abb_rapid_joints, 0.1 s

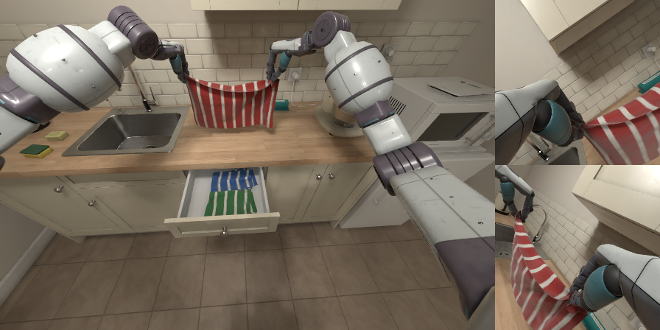R joints 88 31 -31 80 64 -68 -8, 939 -174 1223, 30 24 -92, 75 54 38, 0, tips 21 47 154, 30 64 155, 6 62 155. L joints 105 42 -66 90 46 -60 42, 941 186 1228, 39 -5 -92, -91 13 -39, 0, tips 19 -50 153, 30 -64 155, 6 -58 153. Torso joints 482. Base. Head -5 45. Camera 195 -7 1448, 70 -6 -71, -9 -100 0
T_ROB_R: MoveAbsJ [87.6,30.5,-30.8,80.1,63.9,-67.7,-8.5], vmax, fine, tool0;
T_ROB_R: g_MoveTo 0.0;
T_ROB_R: Set_thumb [20.8,47.2,154.1];
T_ROB_R: Set_index [30.0,64.5,155.4];
T_ROB_R: Set_middle [5.9,61.8,154.8];
T_ROB_L: MoveAbsJ [104.8,42.4,-66.2,90.2,46.3,-60.5,41.9], vmax, fine, tool0;
T_ROB_L: g_MoveTo 0.0;
T_ROB_L: Set_thumb [19.5,-49.5,153.4];
T_ROB_L: Set_index [30.4,-63.7,155.3];
T_ROB_L: Set_middle [5.7,-58.1,153.1];
Set_torso [482.4];
Set_base [0.0,0.0,0.0];
Set_head [-4.9,45.0];

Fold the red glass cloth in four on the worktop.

T_ROB_R: MoveAbsJ [88.5,28.1,-30.6,74.0,63.8,-63.5,-12.6], vmax, fine, tool0;
T_ROB_R: g_MoveTo 0.1;
T_ROB_R: Set_thumb [22.9,65.7,148.0];
T_ROB_R: Set_index [29.2,53.5,151.3];
T_ROB_R: Set_middle [6.1,57.3,152.5];
T_ROB_L: MoveAbsJ [104.2,40.0,-66.5,84.8,44.2,-55.7,40.6], vmax, fine, tool0;
T_ROB_L: Set_thumb [22.8,-65.7,147.7];
T_ROB_L: Set_index [29.1,-50.9,150.7];
T_ROB_L: Set_middle [6.1,-55.3,151.6];
Set_base [0.2,0.0,0.0];
